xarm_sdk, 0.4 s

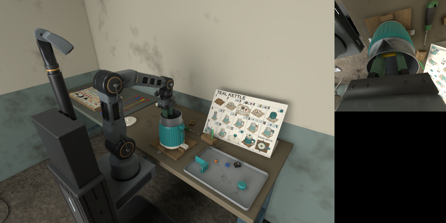R 393 -28 210, 0 0 -100, 100 -8 0, 29. Base. Camera -334 -654 736, 67 57 -47, 63 -78 -6
arm.set_servo_cartesian([392.9, -28.1, 209.6, 180.0, -0.1, 85.5])
arm.set_gripper_position(262)
base.move(0.0, 0.0, 0.0)

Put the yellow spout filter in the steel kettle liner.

arm.set_servo_cartesian([392.9, -28.0, 209.6, 179.9, -0.1, 85.5])
arm.set_gripper_position(397)
